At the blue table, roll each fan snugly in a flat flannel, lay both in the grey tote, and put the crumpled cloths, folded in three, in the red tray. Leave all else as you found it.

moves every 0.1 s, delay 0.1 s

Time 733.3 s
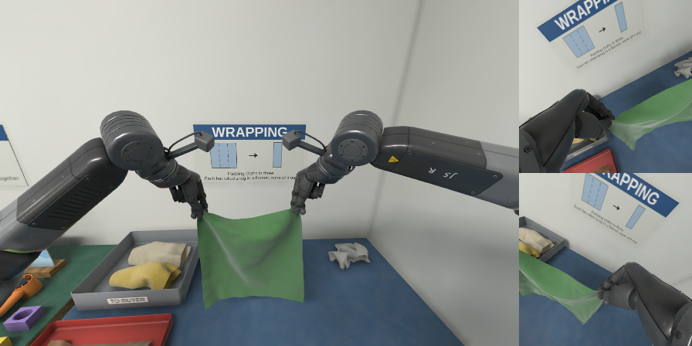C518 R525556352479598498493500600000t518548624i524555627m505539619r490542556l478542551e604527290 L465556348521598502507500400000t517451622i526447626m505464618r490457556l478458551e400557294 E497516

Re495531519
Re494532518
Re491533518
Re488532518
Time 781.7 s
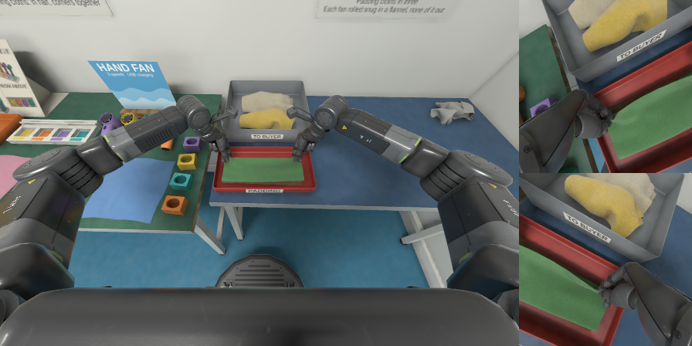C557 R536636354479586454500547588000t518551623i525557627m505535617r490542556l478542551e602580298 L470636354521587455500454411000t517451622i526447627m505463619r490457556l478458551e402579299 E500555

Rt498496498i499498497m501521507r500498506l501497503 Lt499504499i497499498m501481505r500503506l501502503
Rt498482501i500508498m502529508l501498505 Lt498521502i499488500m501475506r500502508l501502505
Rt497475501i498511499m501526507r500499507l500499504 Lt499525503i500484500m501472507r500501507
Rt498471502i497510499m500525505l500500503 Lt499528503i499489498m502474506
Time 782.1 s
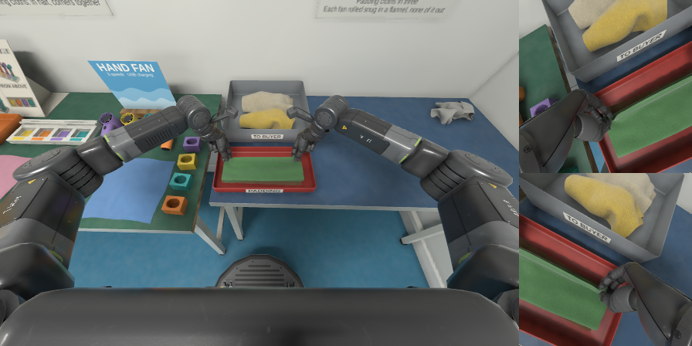C557 R536636354479586454500547588000t517543623i525562625m506555623r490541561l479539555e602580298 L470636354521587455500454411001t516459622i524439626m505447622r490459562l479460555e402579299 E500555

Rt499486501i498505500m500510502r500499503 Lt500511501i500496499m501489502r500500502l500500502
Rt500497501i499500500m500503501r500500502l500500502 Lt500501500i500501499m500499500
Rt500503500m500498500 Lr500501501l500500502
Ri501498500m500498500l501500502 Ll500500502
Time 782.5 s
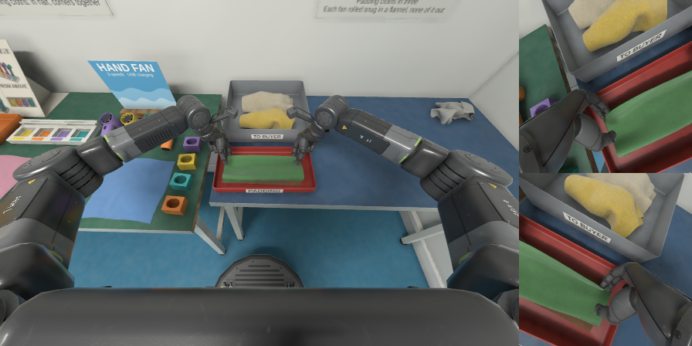C557 R536636354479586454500547588030t515524625i523569626m506570626r490540566l478539558e602580298 L470636354521587455500454411029t515476624i524432625m506431625r490459565l478461557e402579299 E500555

Lm500501500
Rm500499500
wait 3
R501499502502500500500 L499499501502501500500
R502498504505500500500 L498498503505501500500
R503498506509500500500 L497498506508501501500
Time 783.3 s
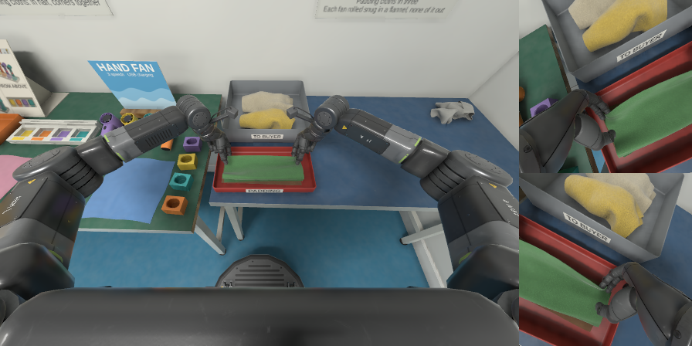C557 R536636354479587455500546589026t515527624i524567625m506567626r490540566l479539559e602580298 L470636354521587455500454411027t515474624i524432625m506433625r490460566l478461559e402579299 E500555

R504497507511500499500 L497498507511500501500
R504497506512500499500 L496498506512500500500
R505496505513500500500 L496497504512500500500
R505494502513500500500i499499500 L495493503512500500500
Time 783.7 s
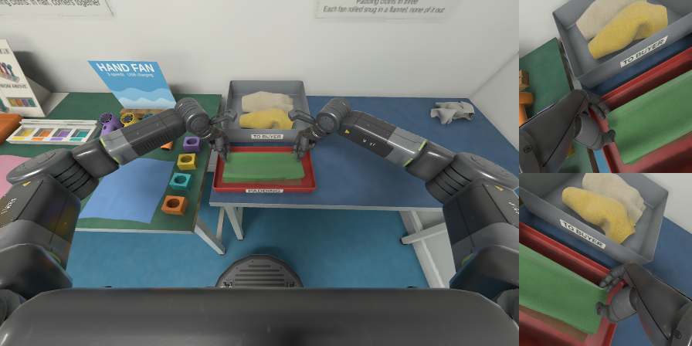C557 R537635358479592466500535594026t515527624i524568626m506567625r490540566l479539559e605579296 L469636358520592467500466406027t515474624i524432625m506433625r490460566l478461559e400579297 E500555

R505490501513500500500 L495490501513500500500i499502500
R505485500513500500500m501501500 L494485500513500500500
R506481500513500500500i498497499 L494482499512500500500i499503500
R505478499511500500500i500499500 L495478499511500500500i500500501
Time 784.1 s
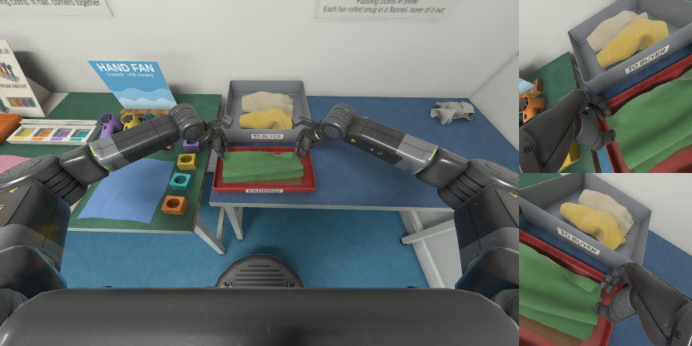C557 R539633359480596482500518598026t515527624i524568626m506567625r490540566l479539559e610579292 L467633359520596482499482402026t515474624i523433625m506433625r490460566l478461559e395579294 E500555

R506478498508500500500 L495478499509500500500i500499500
R507476498506500500500i501501500m499500500 L493476499507500500500e489489495
R508473499505500500500 L492473499505500500500
R509470499505500500500 L490470498504500500500
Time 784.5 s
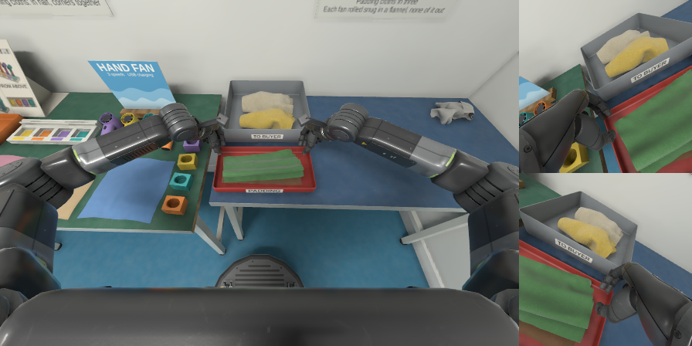C557 R541624360480598494500506600026t515527624i524567626m507567625r490540566l479539559e614577288 L465625360520598495499495400026t515474624i523433625m506433625r490460566l478461559e391577291 E500555

R510468498504500500500 L490469498503500499500
R509472498 L491472498
R507479498 L493478499501500500500
R504488499 L496487499
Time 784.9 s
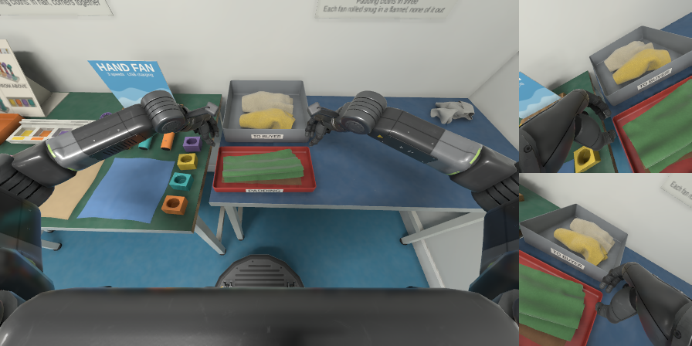C557 R545613360480598500500500600026t515527624i524568625m506567625r490540566l479539559e618572287 L462613360521598499500499400027t515474624i523432625m506433625r490460566l478461559e387572289 E500555

R502495499500500500500
R500498499
hold
hold
hold
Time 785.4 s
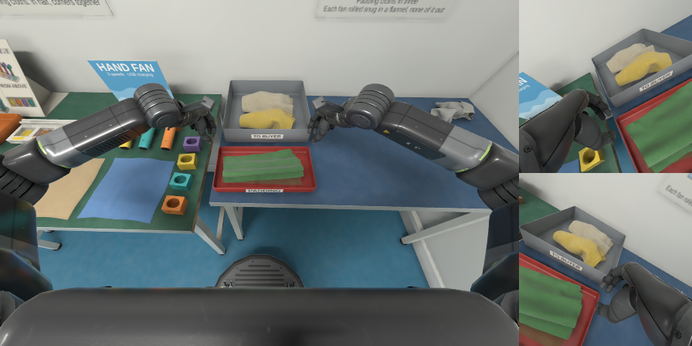C557 R546610359479598500500500600026t515527624i524568625m506567625r490540566l479539559e618571286 L461610359520598499500499400027t515474624i523432625m506433625r490460566l478461559e386570289 E500555

hold
hold
L500499498
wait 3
R496503496496500498500t500497500i500503500m500503500 L504503496496500502500t500503500i500497500m500496500
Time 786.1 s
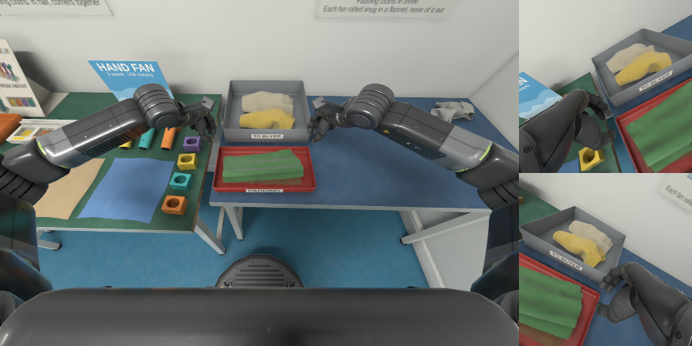C557 R546610359479598500500500600026t515527624i524568625m506567625r490540566l479539559e618571286 L461610359520598499500499400027t515474624i523432625m506433625r490460566l478461559e386570289 E500555

R491508493492499496500t500491500i500508500m500509500 L509507491492501504500t500508500i500491500m500491500
R484513490487498494500t500488500i500511500m500511500 L516513486487502506500t500511500i500489500m500489500
R481517488484498492500 L520517483484502508500
R480519487483498491500 L521519482483502509500m500496500
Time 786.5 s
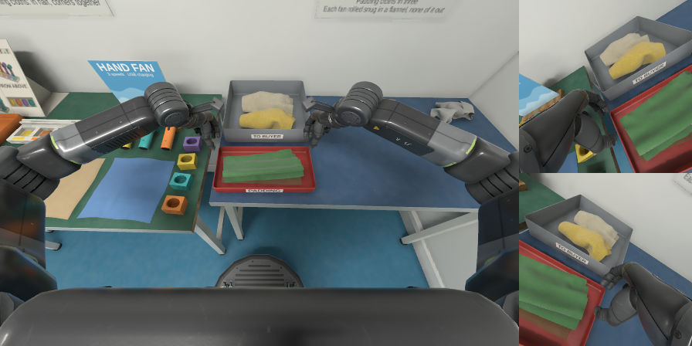C557 R542614356485598488499512599045t515517624i524577625m506577625r490540566l479539559e615571290 L464614355515598487499487401045t515483624i523423625m506423625r490460566l478461559e389571292 E500555

R481519487483498491500 L520519482484502509500
R484518488486498493500 L516518484486501507500
R486517490488499494500 L514517486488501506500e521502514
R490516492491499496500 L510516490491501505500
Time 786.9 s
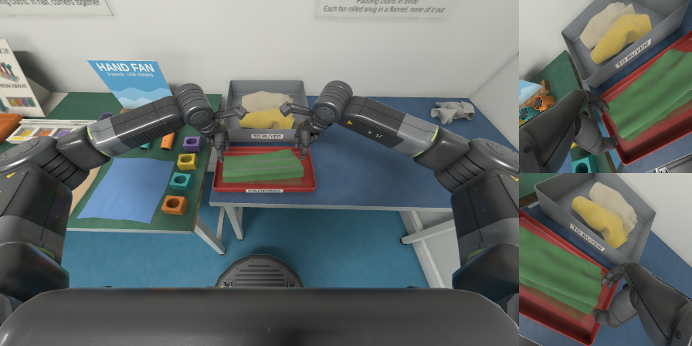C557 R536622351496594467499533594050t515514624i524579625m506579625r490540566l479539559e605572298 L471622348504594467499467406049t515485624i523421625m506421625r490460566l478461559e399572300 E500555

R492516494494499497500 L508515493494501503500
R496515496497500498500 L504516495496500502500
R498514498499500499500 L502515497
R500513499 L500513499
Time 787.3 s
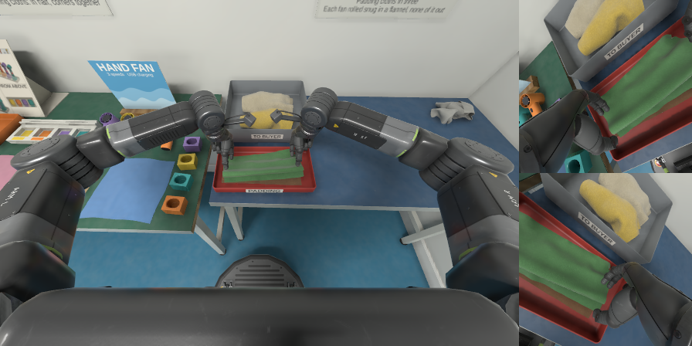C557 R533628349500592460500540592050t515514624i524579625m506579625r490540566l479539559e600575301 L474628345500591459500459409049t515485624i523421625m506421625r490460566l478461559e404574302 E500555

R500513499 L500512500
R500512500 L500512499
R500511500 L500511499
R500509499 L500509499
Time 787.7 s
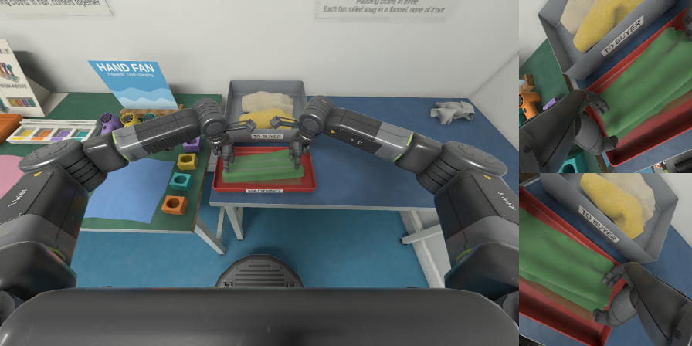C557 R533633349500592460500540592050t515514624i524579625m506579625r490540566l479539559e599577301 L474633346500591459500459409049t515485624i523421625m506421625r490460566l478461559e405576302 E500555

R500506499 L500506499
hold
R500500499
hold
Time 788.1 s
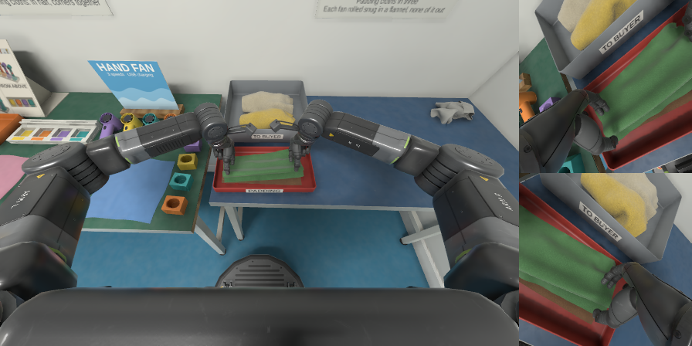C557 R533636349500592460500540592050t515514624i524579625m506579625r490540566l479539559e599578301 L474636346500591459500459409049t515485624i523421625m506421625r490460566l478461559e405578302 E500555

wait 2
L500500500
R500500499
R500501499 L500502499
R500503499 L500502499
R500503500 L500503499
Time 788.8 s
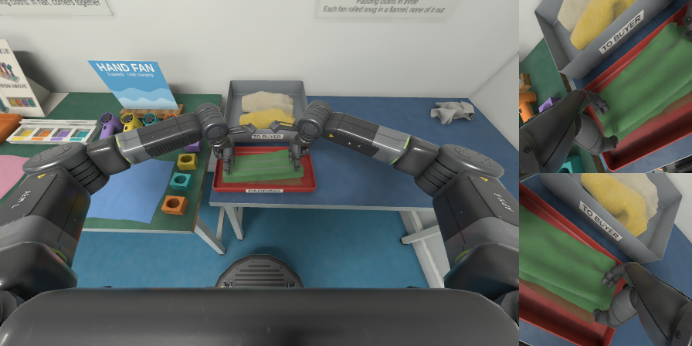C557 R533636349500592460500540592050t515514624i524579625m506579625r490540566l479539559e599578300 L474637346500591459500459409049t515485624i523421625m506421625r490460566l478461559e406578302 E500555

R500503499499500500500 L500502499
R500502499 L500503499
R499502499 L500502499
L500502499
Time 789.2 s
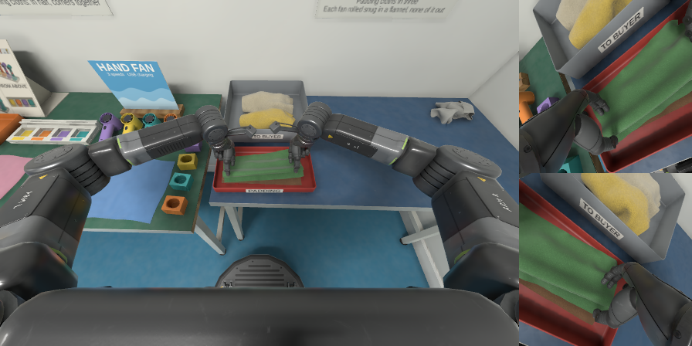C557 R533638349500591459500541591050t515514624i524579625m506579625r490540566l479539559e599579300 L474638346500591459500459409049t515485624i523421625m506421625r490460566l478461559e406579301 E500555

R500501499 L500501499
hold
hold
hold
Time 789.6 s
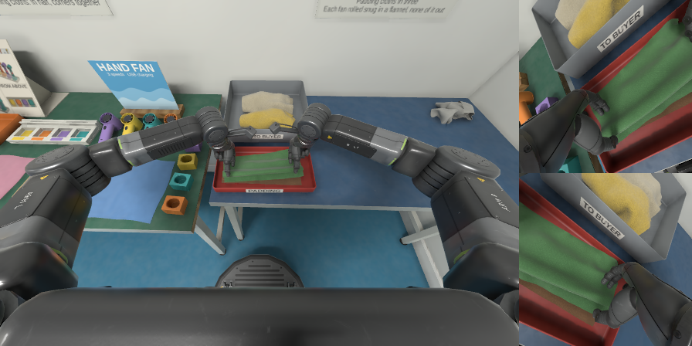C557 R533639349500591459500541591050t515514624i524579625m506579625r490540566l479539559e598579300 L474639346500591459500459409049t515485624i523421625m506421625r490460566l478461559e406579301 E500555

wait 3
R500500500 L500500499
R500501500501500499500 L500501499
hold
R499500499
R500500498 L499500499
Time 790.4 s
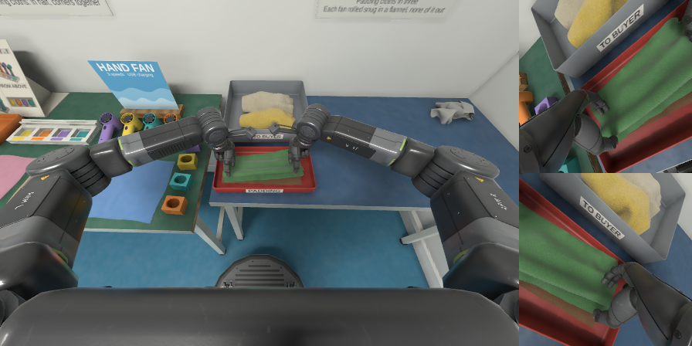C557 R533639349501591460500540591050t515514624i524579625m506579625r490540566l479539559e598579301 L474639346500591459500459409049t515485624i523421625m506421625r490460566l478461559e406579301 E500555

R500500497 L500500498
R500499496
R500499496 L500499497
R500499495 L500499496m500499500
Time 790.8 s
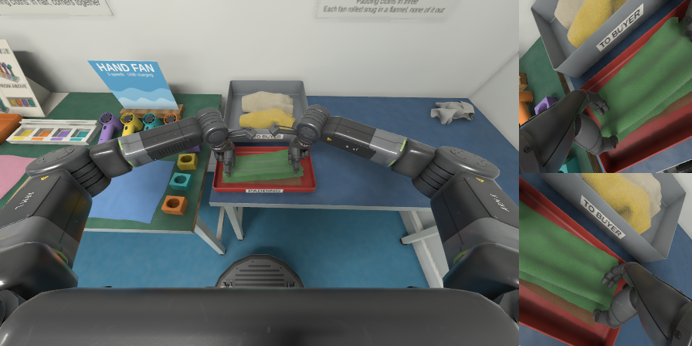C557 R533639348500591460500540591050t515514624i524579625m506579625r490540566l479539559e598579300 L474639345500591459500459409049t515485624i523421625m506421625r490460566l478461559e406580301 E500555

R500499494 L499499495
R500499493 L500499495
R500499492 L500499495
R500499491 L500499494
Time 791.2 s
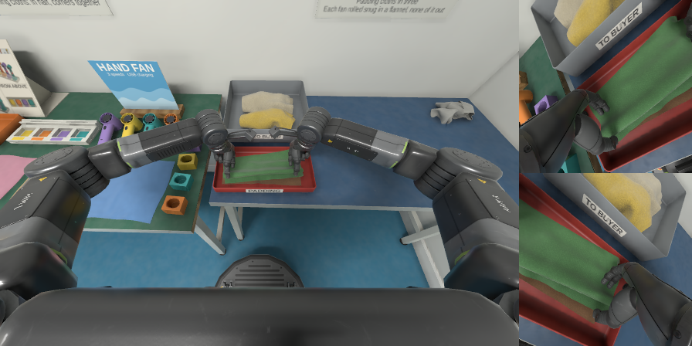C557 R533639346501591460500540591050t515514624i524579625m506579625r490540566l479539559e599580300 L474639344500591459500459409050t515486624i523421625m506420625r490460566l478461559e405580301 E500555

R500499490 L499499494
R500499491 L500499494
R500499492 L500499496500500499500
L500499497
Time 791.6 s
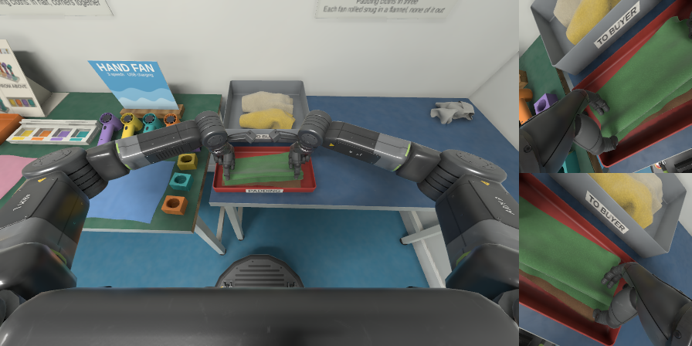C557 R533639343501592460500540592050t515514624i524579625m506579625r490540566l479539559e601580299 L474639342500591459500459409050t515486624i523421625m506420625r490460566l478461559e404580300 E500555

hold
hold
hold
R499494499t500506500i500495500m500495500 L500495499t500495500i500505500m500505500
R500490499 L500490499
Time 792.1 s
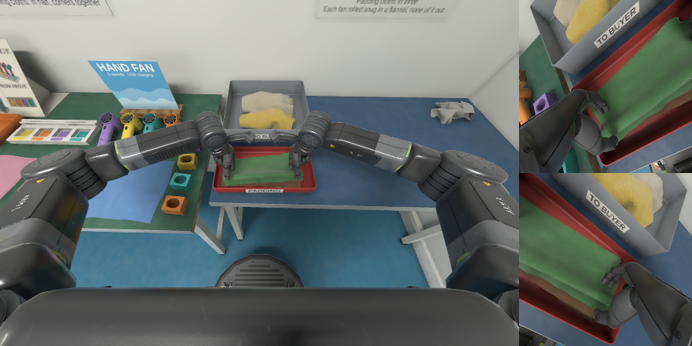C557 R533639343501591460500540591050t515514624i524579625m506579625r490540566l479539559e601580298 L474639342501591459500459409050t515486624i523421625m506420625r490460566l478461559e404580300 E500555

R500485499t500506500i500495500m500495500 L500485500t500495500i500505500m500505500
R500484499t500504500 L500484500t500499500i501500500m501500500e498490503
R500488500500501500500t501513498i499493499m500494498r500500497l500500498 L500488499501501500500t501491499i500504499m500504499r500500499
R500494500500502500500t500501500i500498500m500498500r500500499l500500501 L500494499501502500500t500499500i500502500m500502500r500499500
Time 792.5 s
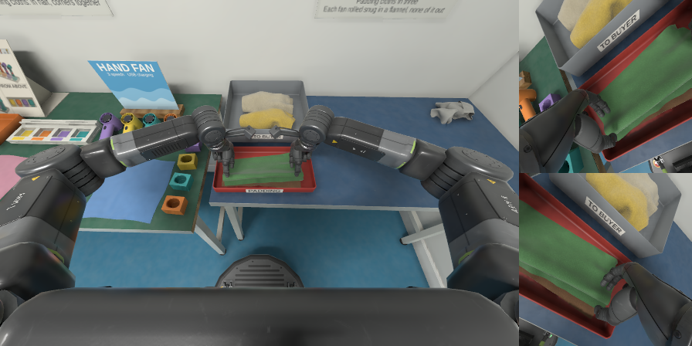C557 R533634343500592460500540592037t515522624i524573625m506573625r490540566l479539559e602578299 L474634342501591459500459409040t515481624i524426625m507425625r490460566l478461559e403578300 E500555

R500498501501503499500m501500500r500500501l500500501 L500498500501504499500t500494499i500504499m500503499
R499498502502505498500t499494501i500502500m500502501r500500501 L500499502501505499500t501486497i499508499m500507498r500499498l501500498
R499498504502507498500 L500499503502507498500t500502500i500499500m500500501r500500501l501500500
R500498505503509497500i500501500 L501499503503509497500i500497501r500501501
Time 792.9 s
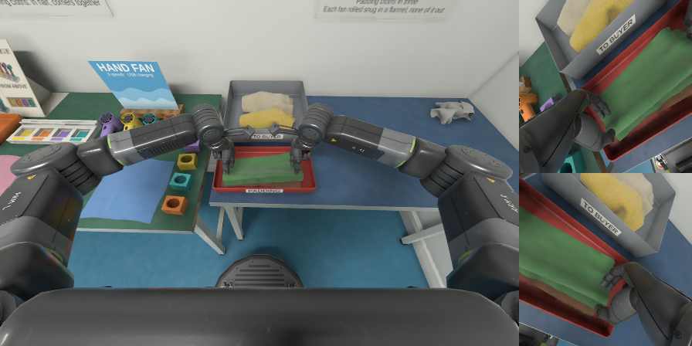C557 R533634343500592461506539592035t515522624i524571625m506572625r490540566l479539560e601578299 L474634343499592461494461408023t516470623i523433624m506431623r490459565l479460558e403577300 E500555

R500499506503511497500 L501499503503511497500
R500499506503512496500 L501498504504512496500
R500499507504513496500 L501498505504513496500
R500498507504514496500 L500499505504514496500
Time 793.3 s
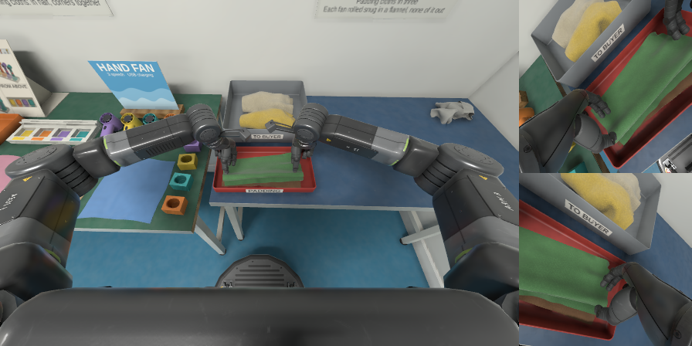C557 R533634346498593464521535591036t515521624i524572625m506572625r490540566l479539560e599578301 L474634345498594465479466408036t515479624i523428625m506428626r490460566l479461559e401577299 E500555

R500499508505515495500 L501499505504515495500
R500499508505517495500 L500499506505516495500
R499499509505517495500 L501498506505517495500
R499499509505518495500 L501498506505518495500
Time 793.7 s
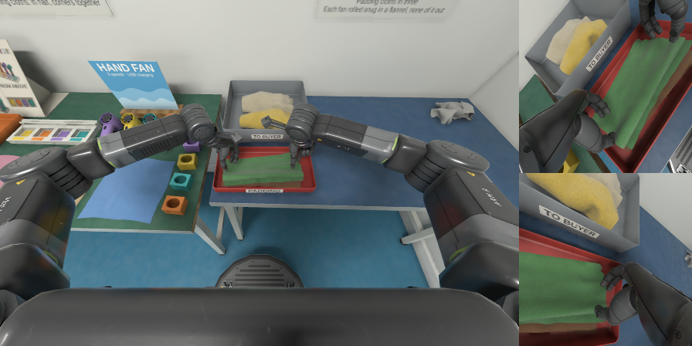C557 R533634350497596471542527587036t515521624i524572625m506572625r490540566l479539560e594578303 L474634347497596471459473413036t515479624i523428625m506428626r490460566l479461559e399577298 E500555

R499499510505518495500 L501498507505519495500
R500499510505519495500e482498509 L501499507506519495500
R500498510505519495500e483492511 L501499507506519495500
R500498510505519495500e483488512 L501499506505519495500
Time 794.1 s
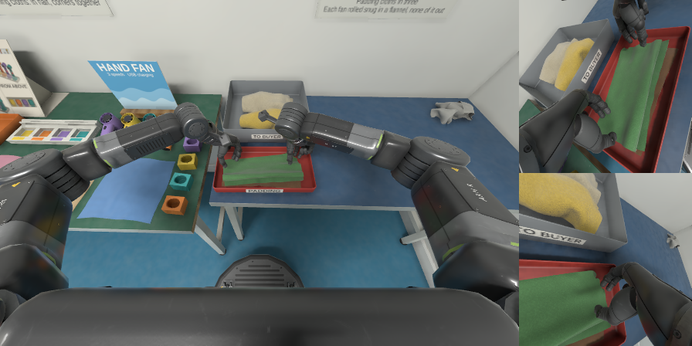C557 R533634354497597478563519575036t515521624i524572625m506572625r490540566l479539560e588578306 L475634350497598479437482425036t515479624i523428625m506428626r490460566l479461559e398577296 E500555

R500499510505519495500e482487511 L500499507505519495500
R500499510505519496500e481487510 L501499507505518496500
R500498510505518496500e480488510 L501498506505518496500
R500499509505518496500e481488509 L501499505505518496500
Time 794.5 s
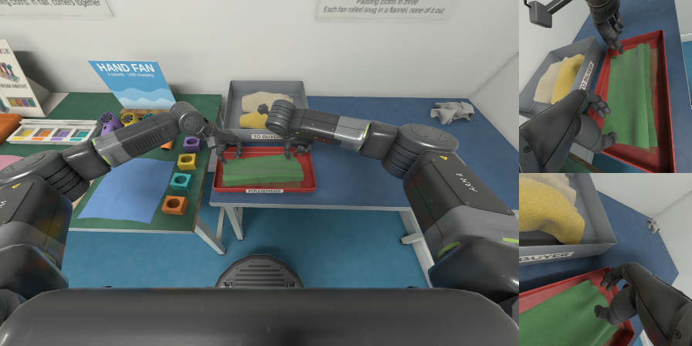C557 R533634359498599485581510558036t515521624i524572625m506572625r490540566l479539560e582574311 L475634354498599486419490442036t515479624i523428625m506428626r490460566l479461559e398578296 E500555

R500498509505517497500e481488509 L500499506505518497500
R500499509505517498500e482488507 L501499506505517498500
R500500508505516498500e483490506 L501499505505516498500
R501502508504515498500 L501501504504515498500
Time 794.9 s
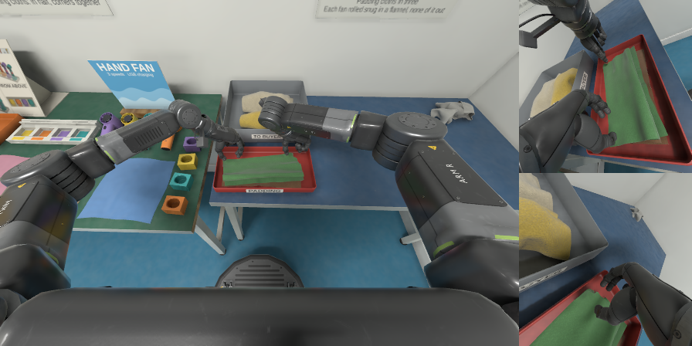C557 R533634363499600492592504538036t515521624i524572625m506572625r490540566l479539560e575569314 L475634356500600492408497462036t515479624i523428625m506428626r490460566l479461559e399579297 E500555

R501505507504514499500 L500506504504515499500
R501507507505514500500 L501508504505514500500
R500508505505512500500 L501508503504512500500
R501506504503509500500 L501506502503509500500
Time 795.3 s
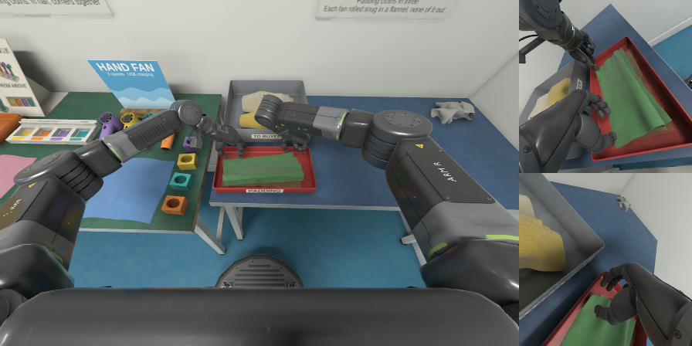C557 R533636366500600498598501520036t515521624i524572625m506572625r490540566l479539560e569569315 L475636358500600498402500481036t515479624i523428625m506428626r490460566l479461559e402580298 E500555

R500503502
R501501500501502500500
L501499499501500500500
R501499499
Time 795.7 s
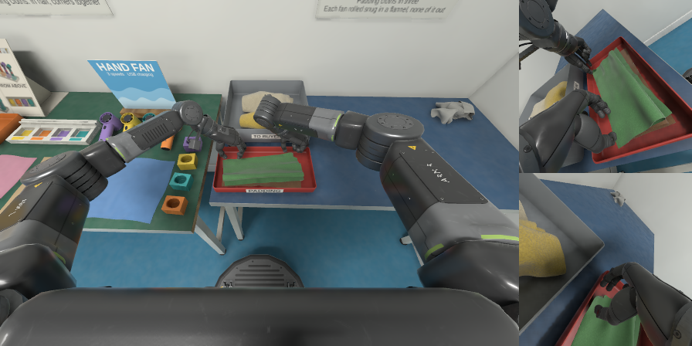C557 R533637367500600500599500514036t515521624i524572625m506572625r490540566l479539560e566570315 L475637359500600500401500486036t515479624i523428625m506428626r490460566l479461559e404582298 E500555

hold
R501499499500498500500t500505500i500495500m500495500
R501499499500496500500 L500499500
R502499498500492500500t500505500i500495500m500495500 L499500499
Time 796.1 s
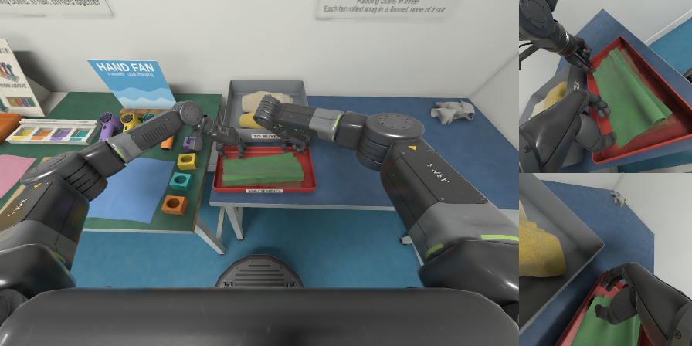C557 R533637367500600500599500515031t515524624i524570625m506570625r490540566l479539560e566570315 L475637359500600501401500486036t515479624i523428625m506428626r490460566l479461559e403582298 E500555

R503499497500489500500t500504500i500496500m500496500 L499501499
R504500497500486500500t501508498i499496499m500496499l500500499 L499501499
R504500498500486500500t500501500i500498500m500498500l501500500 L499501499
R504500498500485500500t500506499i500497500m500497499l500500499 L499501499
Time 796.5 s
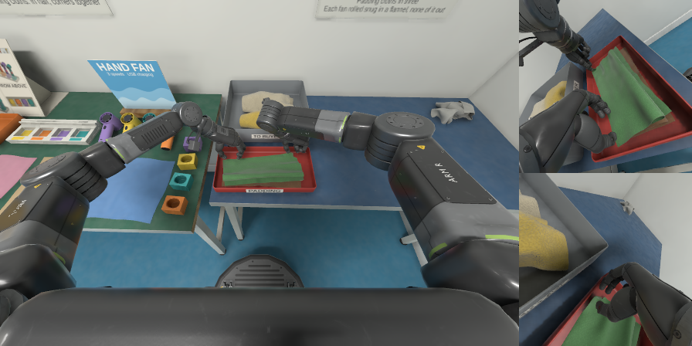C557 R534638367500600500596500530019t516531624i523564625m506564625r490540566l479539559e570570314 L475638359500600501401500486036t515479624i523428625m506428626r490460566l479461559e403582298 E500555

R504499497500485500500t501514496i499493498m500493497r500500497l500500498 L499501499
R503499497500487500500t500501500i500499500m500499500r500499500l501500500 L499501499
R503500497500490500500t499494502i500503501m500503502r500500501l500500501
R502500498500493500500t499490503m500505502 L499500499
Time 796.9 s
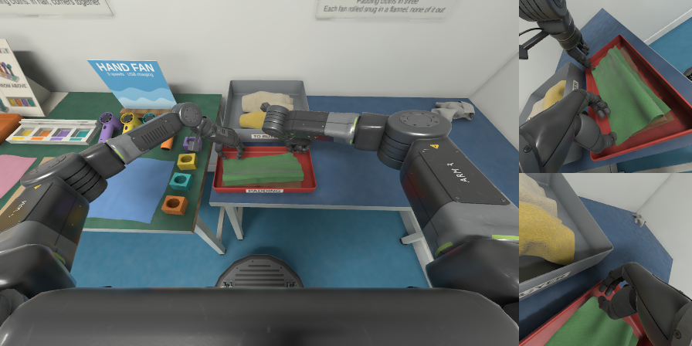C557 R535638366500600500589500546009t516537622i523561624m506561624r490540565l479539559e576568314 L474639359500600500401500486036t515479624i523428625m506428626r490460566l479461559e403582298 E500555

hold
hold
hold
R500500499 L501500499
R500502499 L501502499
